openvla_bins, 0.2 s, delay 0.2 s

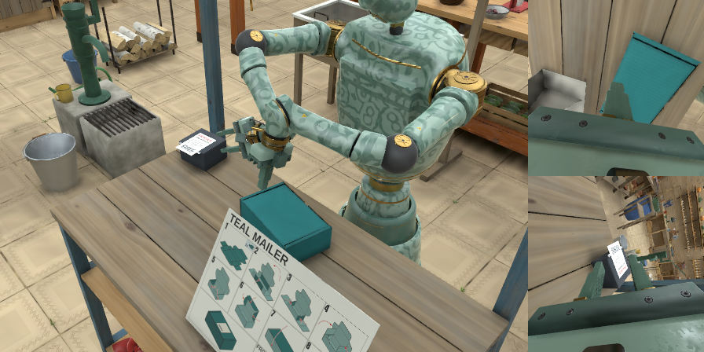R -122 -103 1503, -80 8 59, -27 -93 -24, 40. L -3 22 1320, -22 84 50, 73 -20 65, 0. Base. Camera 1001, -1 -80 -61

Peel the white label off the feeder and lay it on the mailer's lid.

98 121 149 163 115 150 93 141 116 135 133 120 120 0 128 128 128
